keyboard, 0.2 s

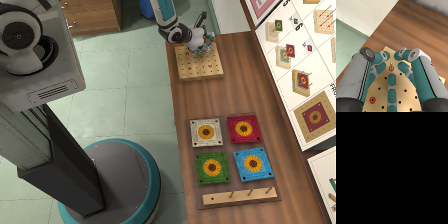R 117 865 894, 61 66 44, -8 60 -80, 36, tips 0 -20 146, 19 -6 147, 12 16 147, -23 31 147, -19 -6 147. Camera 1755, -5 85 53, 100 6 0

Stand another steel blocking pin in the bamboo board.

> r26 s18 e2 x1
